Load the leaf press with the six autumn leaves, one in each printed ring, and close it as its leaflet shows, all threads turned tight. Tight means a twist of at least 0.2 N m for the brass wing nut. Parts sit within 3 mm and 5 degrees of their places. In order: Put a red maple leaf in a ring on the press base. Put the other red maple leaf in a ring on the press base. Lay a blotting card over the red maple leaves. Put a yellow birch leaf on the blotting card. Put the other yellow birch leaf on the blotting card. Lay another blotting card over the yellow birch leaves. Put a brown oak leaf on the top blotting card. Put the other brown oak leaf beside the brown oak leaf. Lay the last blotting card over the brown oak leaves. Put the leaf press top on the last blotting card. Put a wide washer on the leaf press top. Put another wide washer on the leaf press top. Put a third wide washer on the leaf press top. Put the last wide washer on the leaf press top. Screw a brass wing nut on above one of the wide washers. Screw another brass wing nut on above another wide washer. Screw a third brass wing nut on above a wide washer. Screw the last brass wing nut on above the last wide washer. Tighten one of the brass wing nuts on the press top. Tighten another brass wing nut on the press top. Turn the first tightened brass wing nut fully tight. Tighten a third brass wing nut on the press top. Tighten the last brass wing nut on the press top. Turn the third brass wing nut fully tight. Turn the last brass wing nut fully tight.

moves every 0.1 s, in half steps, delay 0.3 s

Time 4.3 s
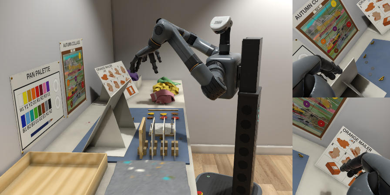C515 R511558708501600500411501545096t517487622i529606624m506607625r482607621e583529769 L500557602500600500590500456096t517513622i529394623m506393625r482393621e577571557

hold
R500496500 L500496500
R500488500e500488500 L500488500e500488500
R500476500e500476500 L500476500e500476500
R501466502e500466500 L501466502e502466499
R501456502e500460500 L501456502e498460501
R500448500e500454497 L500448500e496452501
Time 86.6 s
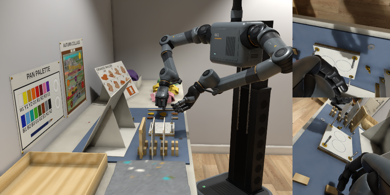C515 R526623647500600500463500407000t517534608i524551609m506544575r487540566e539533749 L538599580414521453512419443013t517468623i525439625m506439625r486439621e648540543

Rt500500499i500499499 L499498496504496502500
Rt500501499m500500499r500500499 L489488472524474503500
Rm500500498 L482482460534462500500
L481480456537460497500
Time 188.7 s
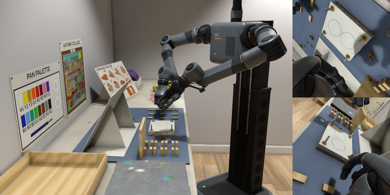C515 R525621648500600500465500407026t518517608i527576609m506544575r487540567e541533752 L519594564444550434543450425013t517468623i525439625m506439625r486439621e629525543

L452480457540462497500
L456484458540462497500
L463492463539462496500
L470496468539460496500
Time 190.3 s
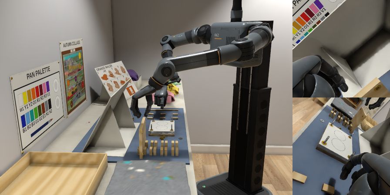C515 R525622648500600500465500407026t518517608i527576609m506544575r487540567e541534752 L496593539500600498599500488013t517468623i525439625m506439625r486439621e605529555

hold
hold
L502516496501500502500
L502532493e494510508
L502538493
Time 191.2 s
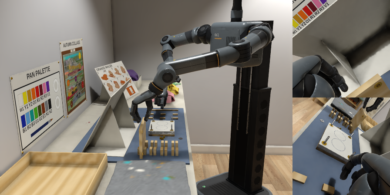C515 R525621648500600500465500407026t518517608i527576609m506544575r487540567e541533752 L496599537500600501600500490013t517468623i525439625m506439625r486439621e603533558

hold
L500500500
hold
Lt500498500i500503500m500503500r500503500
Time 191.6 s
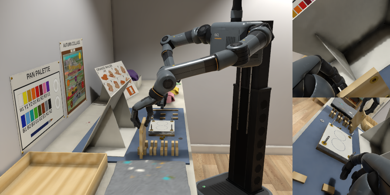C515 R525621648500600500465500407026t518517608i527576609m506544575r487540567e541533752 L496604537500600500600500490013t517468623i525439625m506439625r486439621e602534559

Lt500496500i500505500m500505500r500505500
Li500505500m500505500
Lt500499500i500501500m500501500r500501500
Lt502485495i499507497m500504498r500503499
Lt504471488i499514494m500507496r500505498
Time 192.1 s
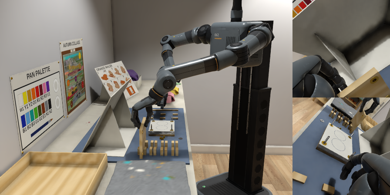C515 R525621648500600500465500407026t518517608i527576609m506544575r487540567e541533752 L496604537500600500600500490010t517467624i525441625m506441625r486442621e602534559

Lt505463481i498520490m500511494r500506498
hold
L500496500t505464482i498520491m500512495
L500478500r500506497
L500456500m500512494
L501442502
L504438507497502500500
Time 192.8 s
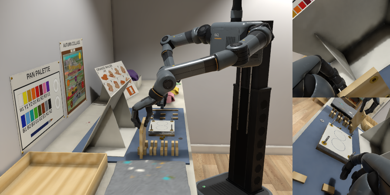C515 R525622648500600500465500407026t518517608i527576609m506544575r487540567e541533752 L496603537500600500600500490006t516465623i524443624m506442625r486442621e603534559

L511434528487512500500e534458469
L524434553476522502500
L540442571469530503500t506465482i498521490r500504498
L553456581466534503500
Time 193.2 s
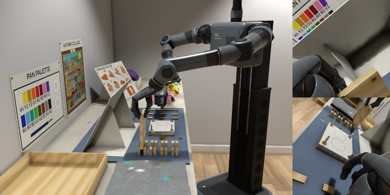C515 R525622648500600500465500406026t518517608i527576609m506544575r487540567e541533752 L496592538500600498599500489006t516465623i524442625m506443625r487443621e605530555

L563474586466536503500
L570490585466538503500
L573496582464538501500
L573498580464536501500
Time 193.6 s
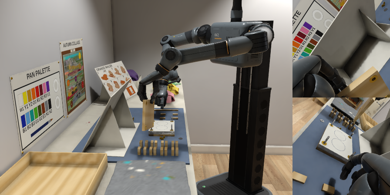C515 R525621648500600500465500406026t518517608i527576609m506544575r487540567e541533752 L507581555493596472593496464006t517464623i524442625m506443625r487443620e620519545

L571502576463536503500
L563504570463536503500e518494493
L548508559464536501500
L536514548464536501500
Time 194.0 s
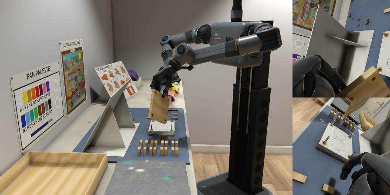C515 R525621648500600500465500406026t518517608i527576609m506544575r487540567e541533752 L523580572480585451581486443006t517464623i524442625m506443625r487443620e630518542

L524520537464536501500
L518522530463536503500
L516522525463536503500
L516524525463538503500
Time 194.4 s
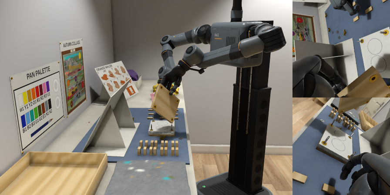C515 R525621648500600500465500407026t518517608i527576609m506544575r487540567e541533752 L530582582464570438563470429006t517464623i524442625m506443625r487443620e630519542

L515522527463536503500
L514522525463536503500
L512522524464536504500
L514524522464536504500
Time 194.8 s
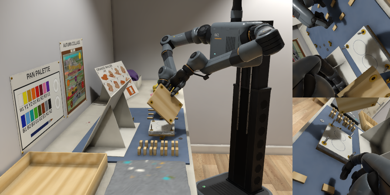C515 R525621648500600500465500407026t518517608i527576609m506544575r487540567e541533752 L533587588444551434544450425006t517464623i524442625m506443625r487443620e629522542

L515522521463536503500
L514522520463536503500t505465482r500503499e488504505
L513524518464536504500e488502505
L509526513464536504500e494506502
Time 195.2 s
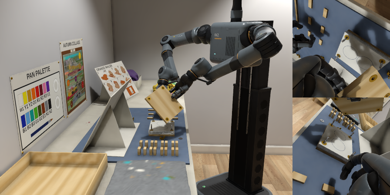C515 R525622648500600500465500407026t518517608i527576609m506544575r487540567e541533752 L535590592428534439528434430006t517464623i524442625m506443625r487443620e628524543

L507528505463536503500e497508503
L504530499464536501500e498504501
L503530497466536503500e494498502
L502530496464536504500e494500502
